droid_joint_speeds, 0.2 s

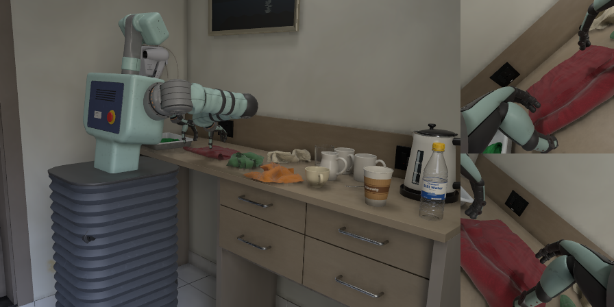R joints 88 27 -85 99 50 -85 128, 539 75 908, 25 20 -95, 96 8 27, 71, tips 13 -3 105, 18 81 105, 3 81 105. L joints 45 68 -41 120 64 -81 89, 517 242 902, 7 -11 -99, -100 -5 -6, 54, tips 13 -6 104, 18 -72 105, 4 -73 105. Torso joints 226. Base. Camera -797 -1386 1259, 68 70 -20, 72 -70 2

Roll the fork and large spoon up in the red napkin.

[-0.09, -0.03, -0.05, 0.16, -0.40, -0.21, 0.24, 0.12, 0.000, 0.000, 0.000, 0.000, 0.000, 0.000, 0.000, 0.000, 0.000, -0.36, 0.02, 0.11, 0.36, -0.83, 0.15, 0.32, 0.32, 0.000, 0.000, 0.000, 0.000, 0.000, 0.000, 0.000, 0.000, 0.000, 0.000, 0.000, 0.000, 0.00]
